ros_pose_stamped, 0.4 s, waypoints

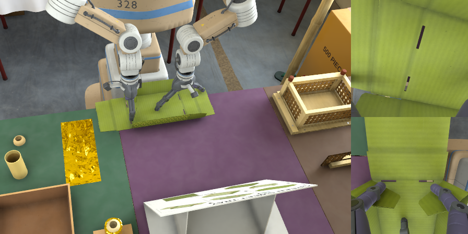R 407 -109 33, 0 0 -100, -100 2 0, 78, tips 0 -50 148, 0 45 150. L 387 91 -5, 0 1 -100, 29 -96 -1, 126, tips 0 102 126, 0 -102 128. Base. Camera 1236 -272 1123, -55 23 -80, 25 96 11
right_pose: {position: {x: 0.4069, y: -0.1088, z: 0.0325}, orientation: {x: -0.701, y: 0.713, z: 0.001, w: 0.001}}
right_gripper: {position: 0.0780}
right_thumb: {thumb_x: 0.0000, thumb_y: -0.0496, thumb_z: 0.1479}
right_index: {index_x: 0.0000, index_y: 0.0450, index_z: 0.1499}
left_pose: {position: {x: 0.3869, y: 0.0914, z: -0.0050}, orientation: {x: -0.989, y: -0.149, z: 0.001, w: 0.004}}
left_gripper: {position: 0.1261}
left_thumb: {thumb_x: 0.0000, thumb_y: 0.1020, thumb_z: 0.1260}
left_index: {index_x: 0.0000, index_y: -0.1023, index_z: 0.1285}
base: {forward: 0.0000, left: 0.0000, turn_left: 0.000}

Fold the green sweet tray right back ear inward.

right_pose: {position: {x: 0.4075, y: -0.0893, z: 0.0321}, orientation: {x: -0.701, y: 0.713, z: 0.000, w: 0.001}}
right_gripper: {position: 0.0441}
right_thumb: {thumb_x: 0.0000, thumb_y: -0.0304, thumb_z: 0.1450}
right_index: {index_x: 0.0000, index_y: 0.0269, index_z: 0.1453}
left_pose: {position: {x: 0.3882, y: 0.0921, z: -0.0103}, orientation: {x: -0.990, y: -0.144, z: 0.001, w: 0.004}}
left_thumb: {thumb_x: 0.0000, thumb_y: 0.0997, thumb_z: 0.1281}
left_index: {index_x: 0.0000, index_y: -0.0978, index_z: 0.1319}
base: {forward: 0.0001, left: -0.0001, turn_left: 0.000}
